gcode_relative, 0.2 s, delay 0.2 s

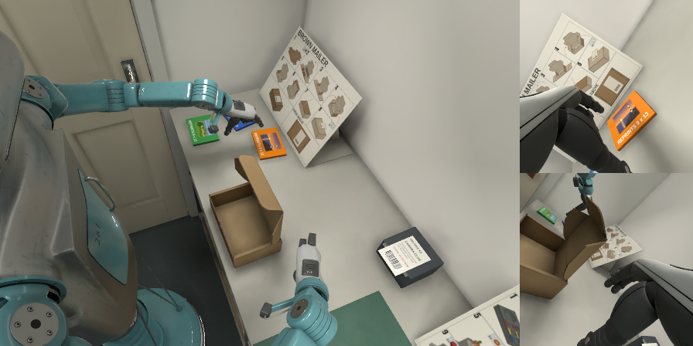R 521 -184 999, 22 29 -93, 48 80 36, 86, tips 15 -4 125, 21 97 126, 4 97 125. L 557 308 980, 8 20 -98, -99 11 -6, 72, tips 15 12 123, 15 -105 124, 6 -44 75. Base. Camera 281 -441 1781, 25 56 -79, 92 -38 2

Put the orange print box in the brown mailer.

T2 G91 G1 X25.1 Y1.5 Z-31.2 A-3.4 B-0.8 C-1.2 S71.7
